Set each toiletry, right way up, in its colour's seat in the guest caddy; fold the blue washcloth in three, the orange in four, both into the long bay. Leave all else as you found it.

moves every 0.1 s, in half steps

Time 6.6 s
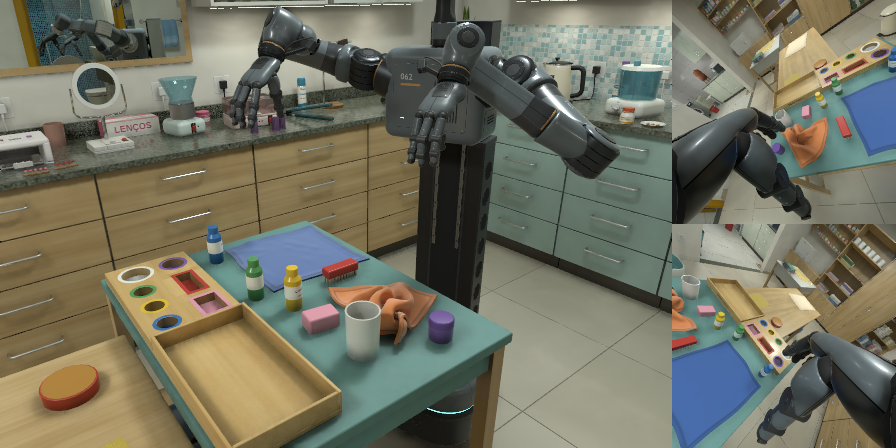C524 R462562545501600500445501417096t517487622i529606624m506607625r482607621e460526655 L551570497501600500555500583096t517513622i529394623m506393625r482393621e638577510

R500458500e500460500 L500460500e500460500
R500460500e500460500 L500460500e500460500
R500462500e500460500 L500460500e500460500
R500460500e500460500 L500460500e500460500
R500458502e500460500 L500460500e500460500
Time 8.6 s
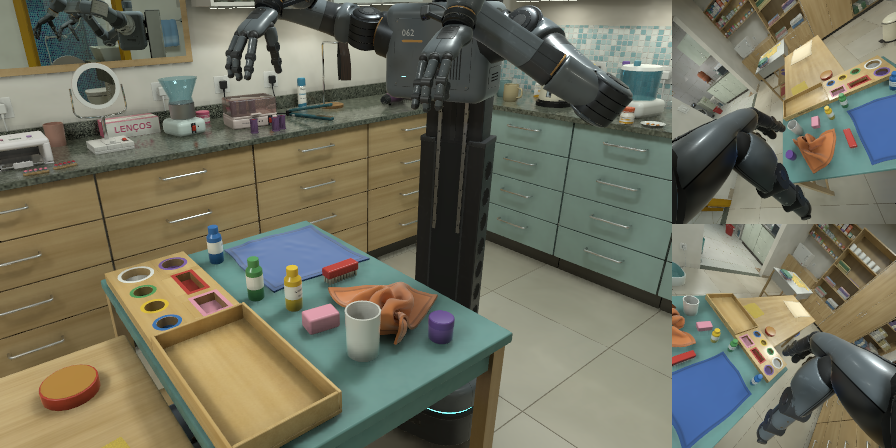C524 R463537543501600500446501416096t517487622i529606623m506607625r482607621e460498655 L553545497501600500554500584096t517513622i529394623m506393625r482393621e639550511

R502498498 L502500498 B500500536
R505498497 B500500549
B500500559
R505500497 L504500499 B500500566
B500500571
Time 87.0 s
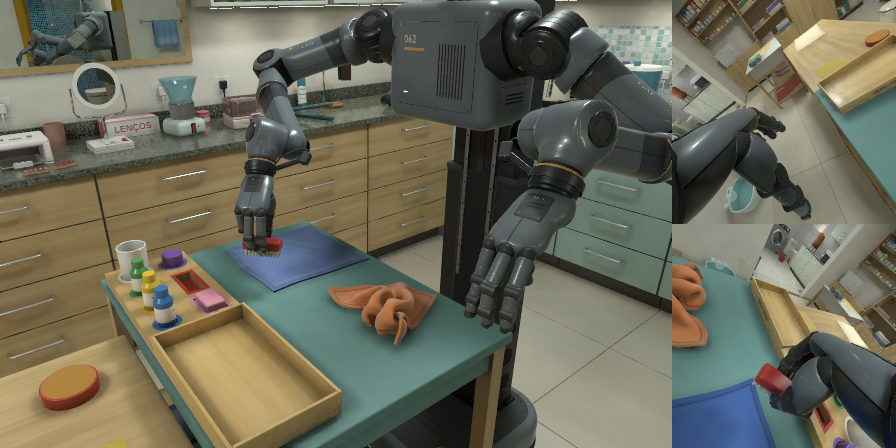C524 R463615486501600500475500403023t517524623i525563625m506563625r487542557e464542596 L557589387500600500571500570096t517513622i529394623m506393625r482393621e648563452

R415500488500540502500
R415498488500538502500
R415500488498538502500
R413500488500538502500
R416502490500538500500
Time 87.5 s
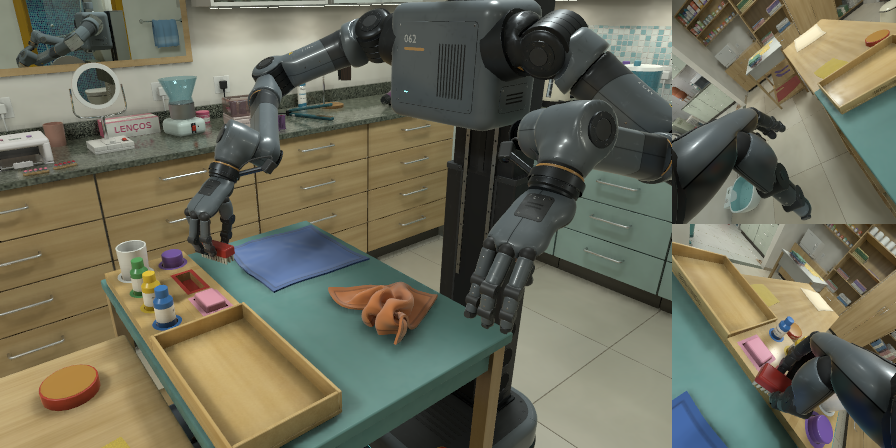C524 R440615482500600500442500419023t517524623i525563625m506563625r487542557e464546590 L557589387500600500571500570096t517513622i529394623m506393625r482393621e648563452

R429512490500538500500
R442524493500538502500e504522466
R466534494500530502500
R488534496500522502500
R500524500
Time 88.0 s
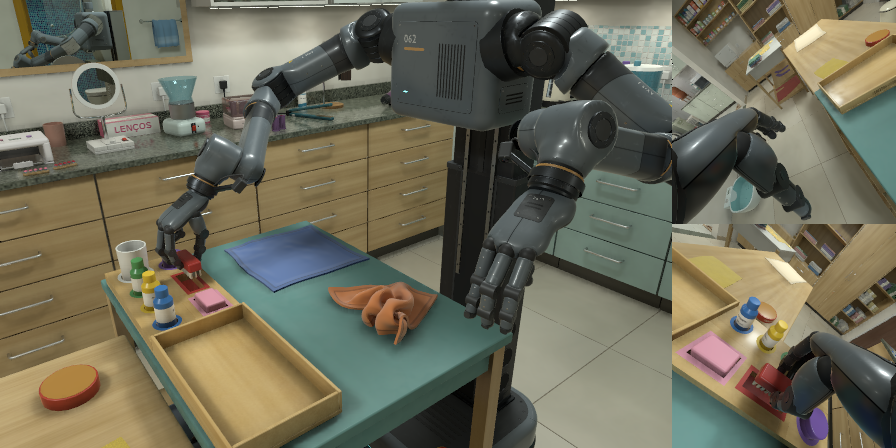C524 R427622480501600500420501440023t517524623i525563625m506563625r487542557e465552581 L557589387500600500571500570096t517513622i529394623m506393625r482393621e648563452

hold
hold
R500500500
hold
hold
R500504498502502500500
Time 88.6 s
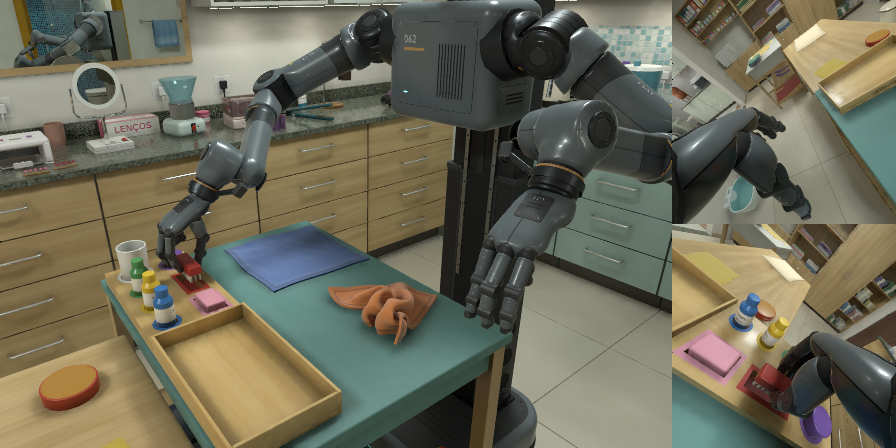C524 R427623480500600500420500440023t517524623i525563625m506563625r487542557e466553581 L557589387500600500571500570096t517513622i529394623m506393625r482393621e648563452

R501508496
R501510496504500501500
R501510496504500503500
R501508496
R500508500
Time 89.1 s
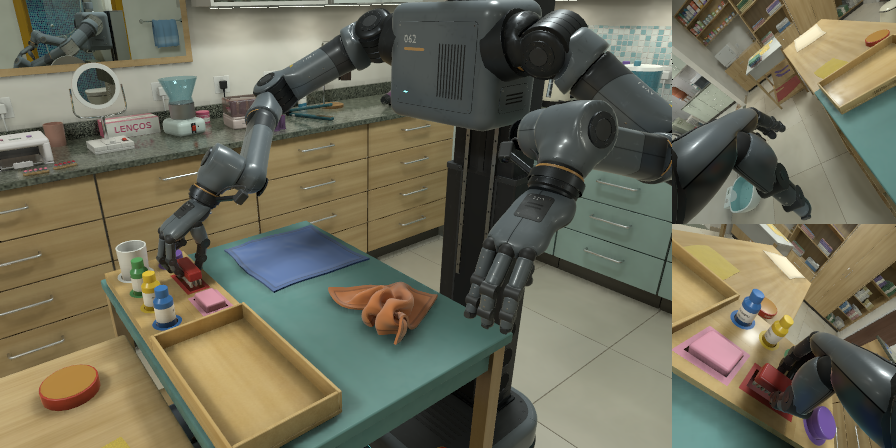C524 R427626479499600503419501441023t517524623i525563625m506563625r487542557e466554579 L557589387500600500571500570096t517513622i529394623m506393625r482393621e648563452

R500512502
R500516500
R500516500
R500514500
R500510500
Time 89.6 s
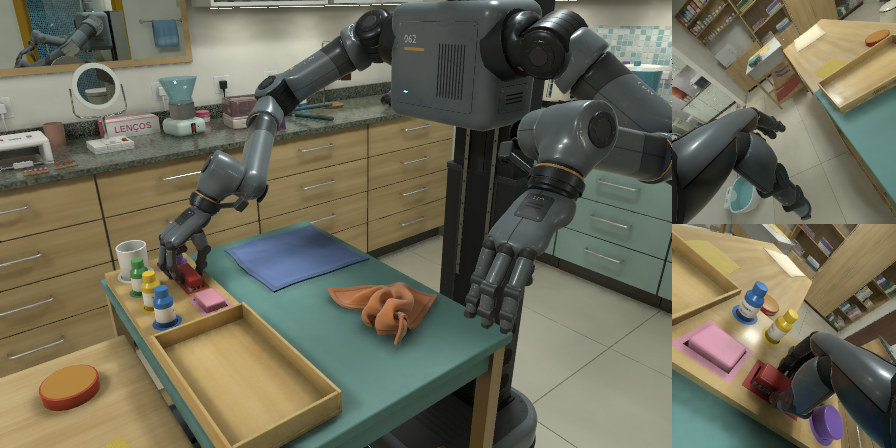C524 R427630480499600503419501441023t517524623i525563625m506563625r487542557e467556578 L557589387500600500571500570096t517513622i529394623m506393625r482393621e648563452

R500506500
hold
hold
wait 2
Lr501508501
Lr503537497
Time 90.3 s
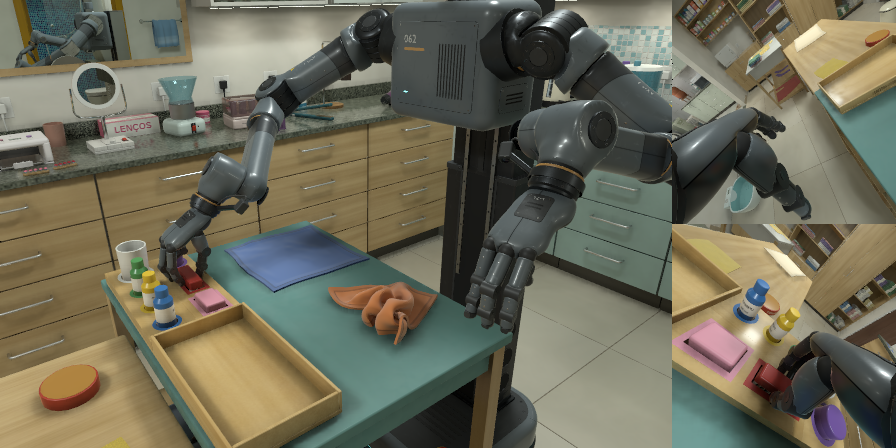C524 R427630480499600503419500441023t517524623i525563625m506563625r487542557e467556578 L557589387500600500571500570096t517513622i529394623m506393625r482398622e648563452

Lr505563472
Lr504556453
Lr502530451
hold
Lr500500489
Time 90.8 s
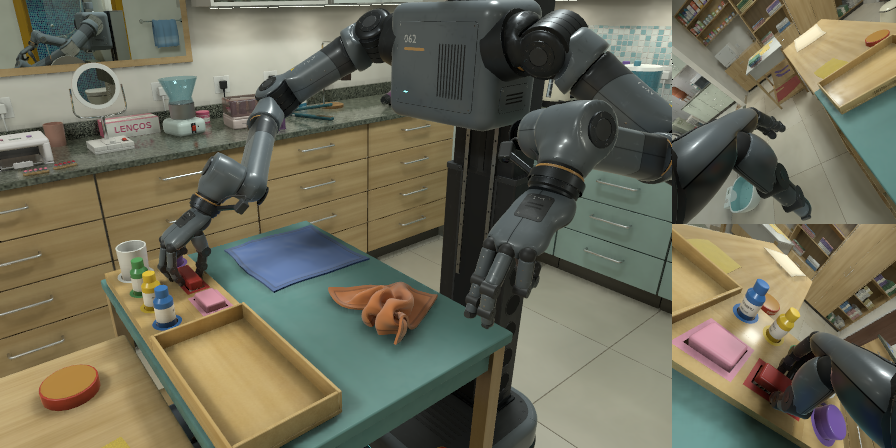C524 R427630480499600503419500441023t517524623i525563625m506563625r487542557e467556578 L557589387500600500571500570096t517513622i529394623m506393625r487460569e648563452

Lr500500496
Rt501509499i500495499m500496499 L492502511t500495501i499505501m500506500
Rt500499500i500499500m500499500 L477508527t500489502i499511501m500511500
R500498500i500501500m500501500 L458516548500502500500t500487502i499511501m500512500
R500498500t500499500i500502500m500502500 L443522566500504500500t500488501i499512500m500512500
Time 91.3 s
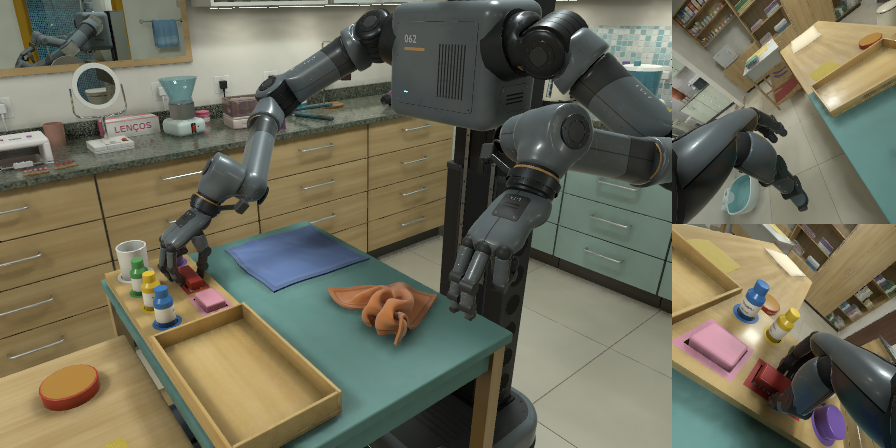C524 R427630480499600503419500441026t517522624i525564625m506564625r487542557e467556578 L551591394500600500572500570082t517503624i528405625m506404625r487460567e647564452

R500488500t500499500i500503500m500503500 L435524576500506500500i499512500m500512500
R500470498t500498500i500503500m500503500 L434526578500508500500i499511500m500512500
R506458511500498498500t500493500i501510500m500510500r500499503 L432526578502508500500t500497498i500505500m500510500
R514458537500494498500t500490500i501514500m500514500r500499505e488468547 L433526576502508500500t500492499i500505500m500505500
R523472567500492500500t500493500r500498506 L434526578500508500500t500497500i500501500m500501500
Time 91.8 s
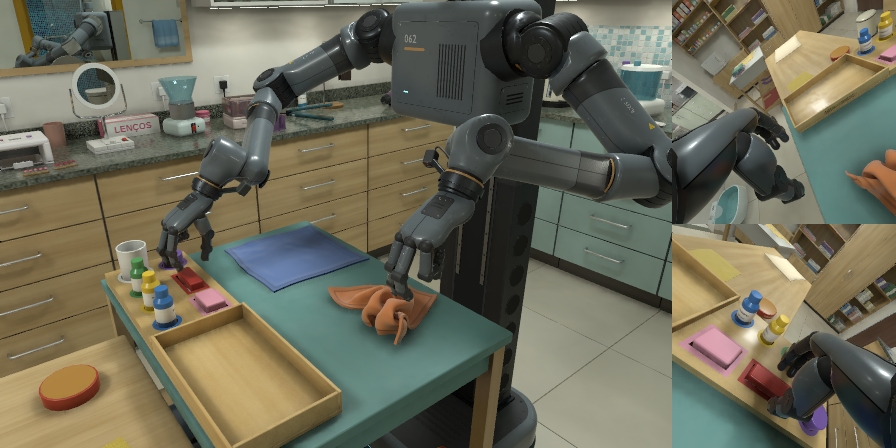C524 R429622484499600502421501439046t517514624i526577625m506577625r487541561e465552583 L532599415500600500576500565058t517492624i527418625m506418625r487460567e638571450

R530492590500490500500t500497500r500499506 L434526580500508502500t500491500i499507499m500505499r500499499
R534504601498488498500r500500505 L432526580500508502500t500498500i500502500m500501500r500499500
R536508603498488498500 L432526578500508500500t500496500m500501500
R534510603498490498500 L435526576502508500500t500492499i500503500m500503500r500500499
R534516603500490498500e529450582 L435526576502508500500t500498500i500499500m500499500r500501500
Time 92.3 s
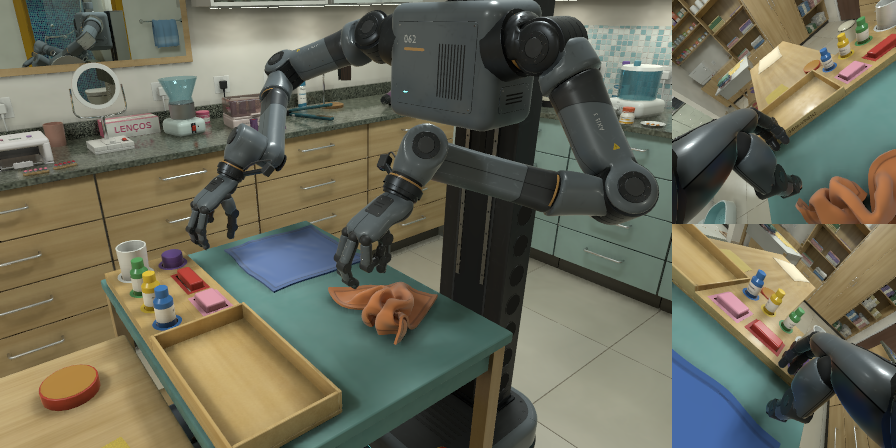C524 R438623511499600501427500432051t517513624i527580625m506580625r487541566e470543609 L514606436500600500581500559047t517485623i526422625m506422624r487459566e623579450

R530522588500490498500 L432526578500508500500i500499500m500499500
R523530567498492498500 L432526578500508502500r500500501
R514528541 L435526576502508502500
R505514517500498498500 L433528576502508500500e432518517
L433528576500506500500e430514519
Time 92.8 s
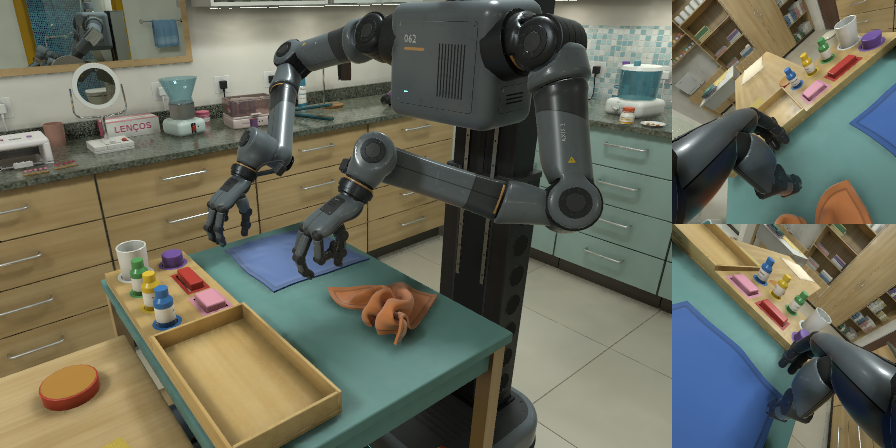C524 R442628524501600500431500428051t517513624i527580625m506580625r487541567e476537620 L495614457501600500585499553050t517486624i527420625m506420624r487460567e605586454

R500500500 L435526576500506500500e433514523
L434526578502508502500
L434528578500508502500
L435532576500508500500
L435536574502508500500e435496528
